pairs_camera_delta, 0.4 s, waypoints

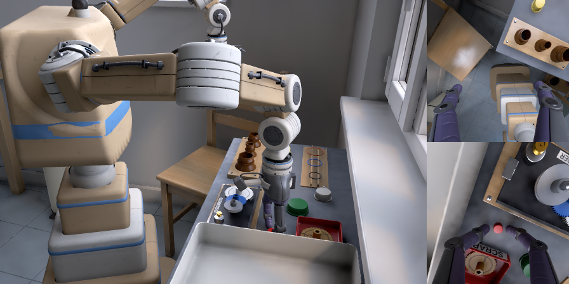R 127 188 844, 0 90 43, -15 -42 89, 28, tips 0 -23 146, 0 22 147. L 9 -153 1219, 0 90 43, 19 43 -88, 126, tips 0 75 146, 0 -74 147. Base. Camera 1311, 0 -90 -43

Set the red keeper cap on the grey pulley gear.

R: position x=+0 y=+0 z=+0 grip=-10 thumb thumb_x=+0 thumb_y=+5 thumb_z=+0 index index_x=+0 index_y=-5 index_z=+0 | L: position x=+0 y=+0 z=+0 rotation rx=-0.1 ry=+0.0 rz=-0.1 | base forward=+0 left=+0 turn_left=+0.0
